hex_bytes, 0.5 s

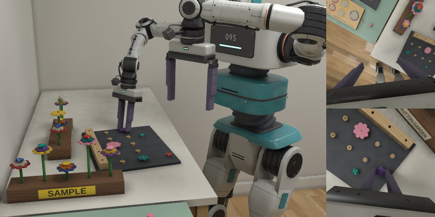R -155 571 1536, -10 99 -12, -75 0 66, 36. L 79 321 1085, 0 100 0, -75 0 66, 128. Camera 602, 0 30 95, 100 -1 0

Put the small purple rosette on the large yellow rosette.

9BD8335BD7F8808837CC1800800800800800800000
